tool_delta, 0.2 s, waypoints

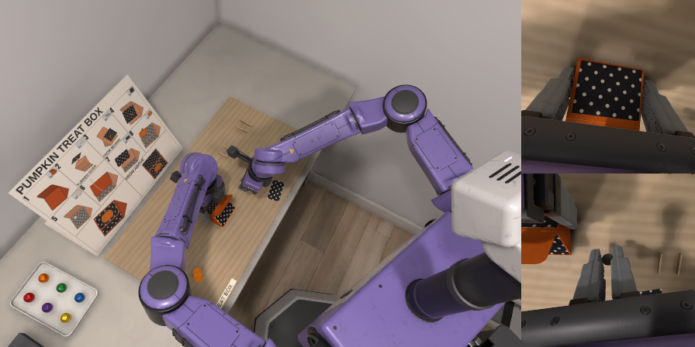R 31 1005 487, -27 95 13, 30 -4 95, 14. L -60 1043 429, 15 99 -8, 48 0 88, 79. Base. Camera 1074, 7 88 46, 100 -8 0

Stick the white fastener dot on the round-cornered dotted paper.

R495472492498519505495 L500500500500500500491 B500500500
